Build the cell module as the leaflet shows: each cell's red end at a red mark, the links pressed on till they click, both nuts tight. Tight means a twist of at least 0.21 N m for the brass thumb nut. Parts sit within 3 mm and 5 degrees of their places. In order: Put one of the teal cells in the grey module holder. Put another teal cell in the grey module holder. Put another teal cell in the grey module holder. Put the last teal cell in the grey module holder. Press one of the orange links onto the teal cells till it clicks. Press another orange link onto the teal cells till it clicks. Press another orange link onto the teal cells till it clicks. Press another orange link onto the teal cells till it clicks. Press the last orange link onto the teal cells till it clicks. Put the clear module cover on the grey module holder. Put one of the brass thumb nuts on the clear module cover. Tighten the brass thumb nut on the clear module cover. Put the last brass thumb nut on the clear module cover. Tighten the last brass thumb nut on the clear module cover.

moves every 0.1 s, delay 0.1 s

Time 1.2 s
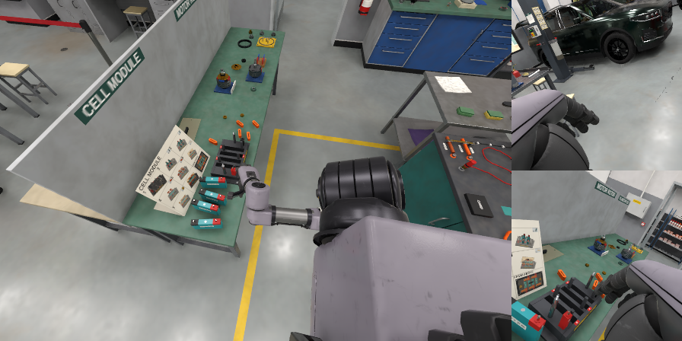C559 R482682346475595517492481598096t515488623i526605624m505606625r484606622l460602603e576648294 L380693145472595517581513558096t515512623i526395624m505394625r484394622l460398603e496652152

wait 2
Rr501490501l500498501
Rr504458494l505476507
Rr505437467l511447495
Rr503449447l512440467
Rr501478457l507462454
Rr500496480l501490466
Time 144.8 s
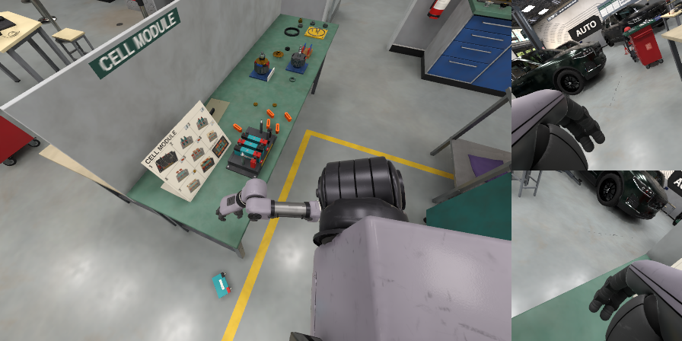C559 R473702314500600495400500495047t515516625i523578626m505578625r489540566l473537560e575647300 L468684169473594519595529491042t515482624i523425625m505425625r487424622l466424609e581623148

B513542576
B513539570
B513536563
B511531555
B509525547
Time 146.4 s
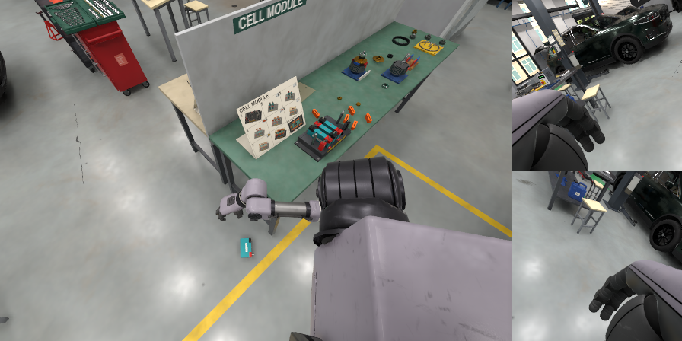C559 R473702314500600495400500495047t515516625i523578626m505578625r489540566l473537560e576647300 L468684170473594519595529491042t515482624i523425625m505425625r487424622l466424609e581623148

R500506500e500506500 L500506500e500506500
R500509500e500511500 L500509500e500511499
R500512500e500515501 L500512500e500514499
R500516500e500516500 L500515500e500516500
R500519500e500519500 L500519500e500519500
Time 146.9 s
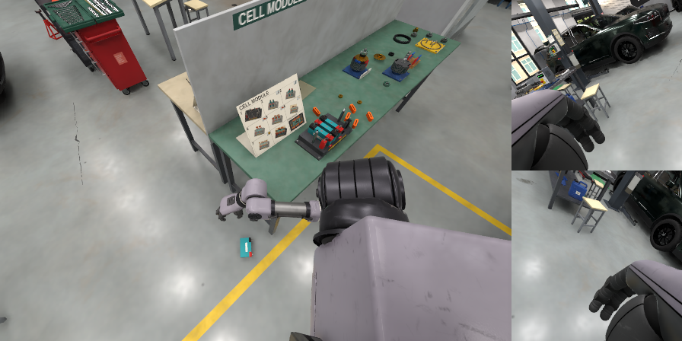C559 R473702314500600495400500495047t515516625i523578626m505578625r489540566l473537560e576646300 L468684170473594519595529491042t515482624i523425625m505425625r487424622l466424609e581622148

R500521500e500521500 L500522500e500521500
R500524500e499522499 L500525500e500523501
R500526500e499522498 L500526500e499523502
R500525500e499522498 L500525500e499523501
R500521500e500521500 L500520500e500521500
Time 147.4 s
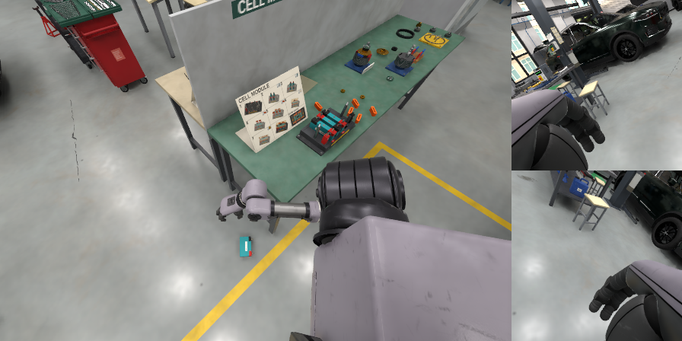C559 R473703314500600495400500495047t515516625i523578626m505578625r489540566l473537560e575646300 L468686170473594519595529491042t515482624i523425625m505425625r487424622l466424609e581622149

R500522500e500522500 L500521500e500521500
R500522500e500522500 L500521500e500521500
R500521500e500521500 L500521500e500521500
R500521500e500521500 L500522500e500521500
R500521500e500521500 L500521500e500521500
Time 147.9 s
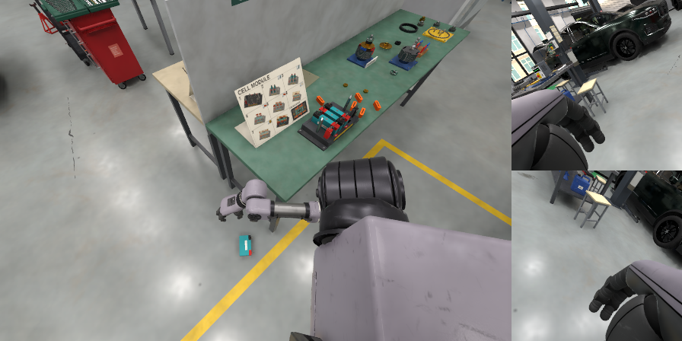C559 R473704314500600495400500495047t515516625i523578626m505578625r489540566l473537560e575646300 L468686170473594519595529491042t515482624i523425625m505425625r487424622l466424609e581622149

R500519500e500521500 L500519500e500520500
R500520500e500521500 L500520500e500521500
R500521500e500521500 L500521500e500521500
R500521500e500522500 L500521500e500521500
R500521500e500521500 L500521500e500521500
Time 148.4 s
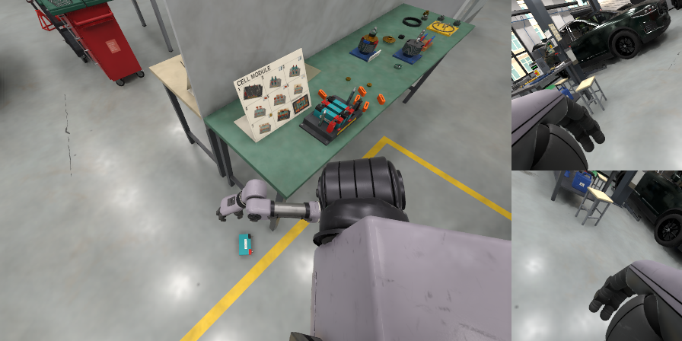C559 R473703314500600495400500495047t515516625i523578626m505578625r489540566l473537560e575646300 L468686170473594519595529491042t515482624i523425625m505425625r487424622l466424609e581622149

R500522500e500521500 L500522500e500521500
R500522500e500522500 L500522500e500522500
R500521500e500522500 L500521500e500522500
R500521500e500522500 L500521500e500522500
R500522500e500522500 L500521500e500522500
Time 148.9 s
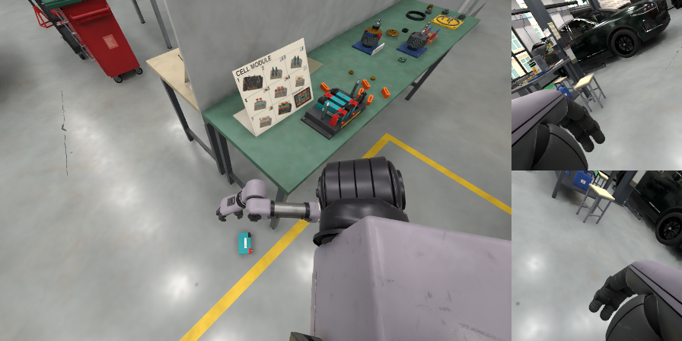C559 R473703314500600495400500495047t515516625i523578626m505578625r489540566l473537560e575646300 L468686170473594519595529491042t515482624i523425625m505425625r487424622l466424609e581622149

R500522500e500521500 L500522500e500521500
R500521500e500521500 L500522500e500521500
R500521500e500522500 L500521500e500522500
R500521500e500522500 L500521500e500522500
R500523500e500522499 L500523500e500522500
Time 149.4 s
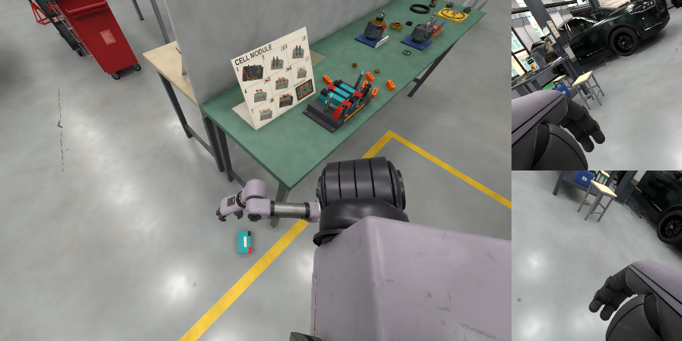C559 R473703314500600495400500495047t515516625i523578626m505578625r489540566l473537560e575646300 L468686170473594519595529491042t515482624i523425625m505425625r487424622l466424609e581622149

R500522500e500522500 L500522500e500522500
R500521500e500521500 L500520500e500521500
R500522500e500521500 L500522500e500522500
R500522500e500521500 L500522500e500522500
R500521500e500521500 L500521500e500521500
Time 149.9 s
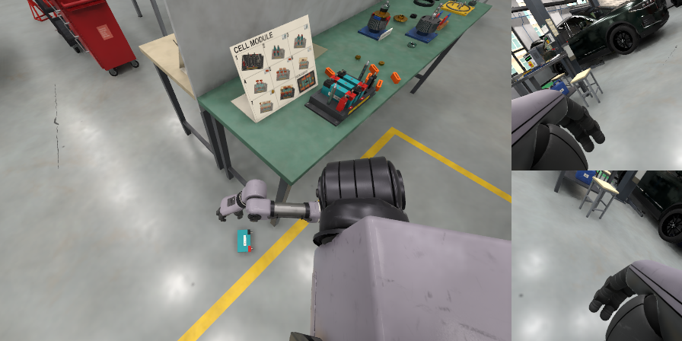C559 R473704314500600495400500495047t515516625i523578626m505578625r489540566l473537560e575646300 L468686170473594519595529491042t515482624i523425625m505425625r487424622l466424609e581623149

R500520500e500521500 L500521500e500521500
R500519500e500521500 L500520500e500520500
R500520500e500520500 L500519500e500520500
R500521500e500521500 L500520500e500521500
R500520500e500521500 L500520500e500521500
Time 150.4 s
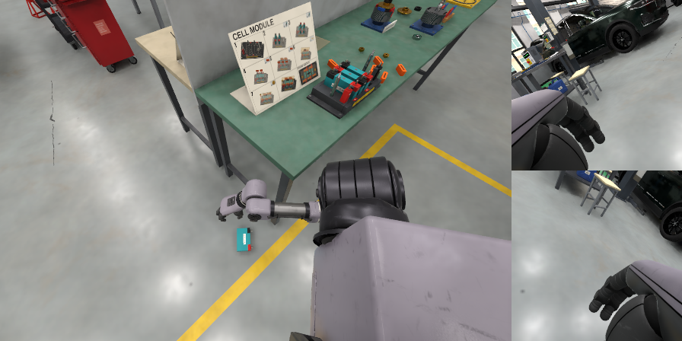C559 R473703314500600495400500495047t515516625i523578626m505578625r489540566l473537560e575646300 L468686170473594519595529491042t515482624i523425625m505425625r487424622l466424609e581623149

R500521500e500522500 L500522500e500521500
R500521500e500521500 L500522500e500521500
R500521500e500521500 L500521500e500521500
R500518500e501520501 L500517500e501519499
R500514500e501519502 L500514500e501518498
